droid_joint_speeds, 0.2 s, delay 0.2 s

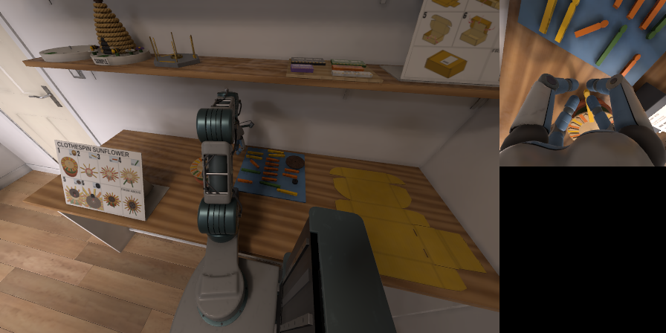R joints 75 4 24 83 0 73 -154, 182 -576 126, 0 0 -100, 27 96 0, 27, tips 0 -23 157, 22 0 158, 0 23 157, -22 0 157. Torso joints 499. Base. Head -78 44. Camera -43 82 675, 15 -70 -69, -98 -21 0

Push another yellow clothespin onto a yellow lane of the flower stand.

[0.16, 0.13, 0.72, -0.84, 0.05, 0.12, 0.66, 0.82, 0.000, 0.000, 0.000, 0.000, 0.000, 0.000, 0.000, 0.000, 0.000, 0.000, 0.000, 0.000, 0.000, 0.000, 0.000, 0.00, 0.00, 0.00]
